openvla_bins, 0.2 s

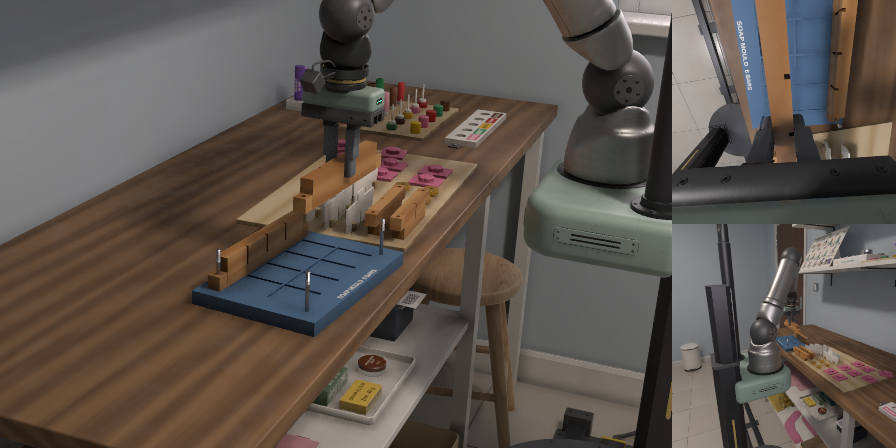R 7 -84 1538, -4 93 36, -90 -19 40, 19. Base. Camera 639, 4 -93 -36

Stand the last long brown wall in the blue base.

135 145 94 128 130 128 1 128 128 128
